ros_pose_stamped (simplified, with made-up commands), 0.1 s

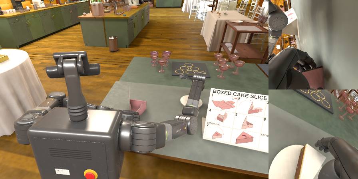R 640 -540 837, 0 4 -100, 93 -36 -2, 96, tips 15 -23 118, 21 112 121, 4 112 122, -12 113 118, -28 110 98. L 403 -134 801, 74 -23 -63, 30 95 0, 47, tips 15 -16 125, 21 -77 125, 4 -78 125, -13 -78 121, -28 -80 109. Base. Camera -343 -259 1508, 83 12 -54, 12 -99 -3
right_pose: {position: {x: 0.6399, y: -0.5405, z: 0.8372}, orientation: {x: -0.825, y: -0.565, z: -0.010, w: 0.016}}
right_gripper: {position: 0.0960}
right_thumb: {thumb_x: 0.0154, thumb_y: -0.0229, thumb_z: 0.1176}
right_index: {index_x: 0.0210, index_y: 0.1124, index_z: 0.1206}
right_middle: {middle_x: 0.0037, middle_y: 0.1121, middle_z: 0.1216}
right_ring: {ring_x: -0.0122, ring_y: 0.1132, ring_z: 0.1184}
right_little: {little_x: -0.0283, little_y: 0.1099, little_z: 0.0984}
left_pose: {position: {x: 0.4027, y: -0.1343, z: 0.8009}, orientation: {x: 0.135, y: 0.892, z: -0.066, w: 0.425}}
left_gripper: {position: 0.0467}
left_thumb: {thumb_x: 0.0146, thumb_y: -0.0158, thumb_z: 0.1246}
left_index: {index_x: 0.0210, index_y: -0.0772, index_z: 0.1254}
left_middle: {middle_x: 0.0035, middle_y: -0.0777, middle_z: 0.1250}
left_ring: {ring_x: -0.0126, ring_y: -0.0780, ring_z: 0.1212}
left_little: {little_x: -0.0277, little_y: -0.0798, little_z: 0.1092}
base: {forward: 0.0000, left: 0.0000, turn_left: 0.000}

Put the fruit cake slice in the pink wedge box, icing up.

right_pose: {position: {x: 0.6408, y: -0.5405, z: 0.8274}, orientation: {x: -0.825, y: -0.565, z: -0.010, w: 0.016}}
right_thumb: {thumb_x: 0.0174, thumb_y: -0.0189, thumb_z: 0.1196}
right_index: {index_x: 0.0210, index_y: 0.1122, index_z: 0.1208}
right_middle: {middle_x: 0.0037, middle_y: 0.1119, middle_z: 0.1216}
right_ring: {ring_x: -0.0122, ring_y: 0.1131, ring_z: 0.1185}
right_little: {little_x: -0.0283, little_y: 0.1097, little_z: 0.0985}
left_pose: {position: {x: 0.4026, y: -0.1343, z: 0.8011}, orientation: {x: 0.135, y: 0.892, z: -0.067, w: 0.426}}
left_gripper: {position: 0.0469}
left_thumb: {thumb_x: 0.0147, thumb_y: -0.0156, thumb_z: 0.1239}
left_index: {index_x: 0.0210, index_y: -0.0771, index_z: 0.1254}
left_middle: {middle_x: 0.0036, middle_y: -0.0781, middle_z: 0.1250}
left_ring: {ring_x: -0.0125, ring_y: -0.0781, ring_z: 0.1212}
left_little: {little_x: -0.0278, little_y: -0.0800, little_z: 0.1092}
base: {forward: 0.0000, left: -0.0001, turn_left: 0.000}
